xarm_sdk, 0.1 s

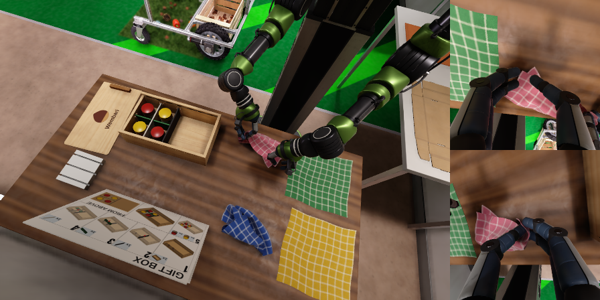R 355 -187 87, 28 19 -94, -9 -97 -22, 0, tips 0 -5 146, 12 4 147, -12 7 147. L 424 -27 84, 0 0 -100, 10 -100 0, 16, tips 0 16 144, 12 -16 146, -12 -17 146. Base. Camera 777 -179 813, -41 -8 -91, -34 94 7
right.set_servo_cartesian([354.5, -186.5, 87.1, -166.7, -14.9, -8.9])
right.set_gripper_position(0)
right.move_thumb(0.0, -5.1, 146.1)
right.move_index(11.5, 4.2, 147.5)
right.move_middle(-11.5, 6.6, 146.9)
left.set_servo_cartesian([424.1, -27.0, 84.5, -179.9, -0.2, 5.5])
left.set_gripper_position(105)
left.move_thumb(0.0, 16.3, 144.5)
left.move_index(11.5, -16.1, 145.9)
left.move_middle(-11.5, -16.6, 145.8)
base.move(0.0, 0.0, 0.0)

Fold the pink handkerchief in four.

right.set_servo_cartesian([354.4, -186.6, 87.1, -166.7, -14.9, -8.9])
right.move_thumb(0.0, 12.2, 137.2)
right.move_index(11.5, -10.3, 140.7)
right.move_middle(-11.5, -6.3, 141.1)
left.set_servo_cartesian([420.6, -35.3, 77.8, -180.3, 0.0, -6.0])
left.set_gripper_position(132)
left.move_thumb(0.0, 19.0, 146.2)
left.move_index(11.5, -18.1, 147.5)
left.move_middle(-11.5, -17.4, 146.4)
base.move(0.0, 0.1, 0.0)
